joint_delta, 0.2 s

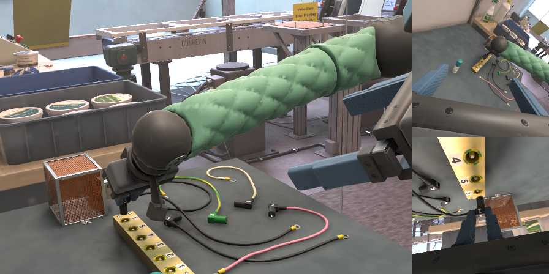R joints 81 0 -93 46 -142 87 -82, 1076 31 74, 51 -53 -68, 71 71 -2, 18. L joints 19 64 -4 124 -107 50 23, 732 390 303, 77 -50 -39, -41 -86 30, 110. Torso joints 685. Camera 750 864 454, 20 -93 -30, -98 -19 -5

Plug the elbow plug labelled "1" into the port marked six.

R497500498498500499500483 L501500499500500500500500
